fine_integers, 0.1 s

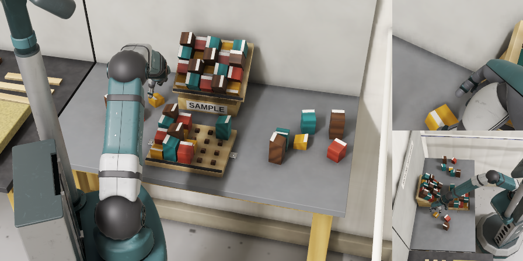R 264 665 64, -21 19 -96, 64 77 1, 35, tips 15 12 125, 15 82 126, 7 43 74. Base. Camera 52 -913 1270, 16 73 -66, 97 -25 -4
26386,66512,6435,-9747,-27006,-1501,3545,1464,1216,12468,1456,8186,12570,665,4334,7383,0,0,0

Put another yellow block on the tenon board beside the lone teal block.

26491,66539,6430,-9832,-26930,-1494,3562,1470,1182,12469,1459,8207,12571,666,4336,7395,-1,1,0
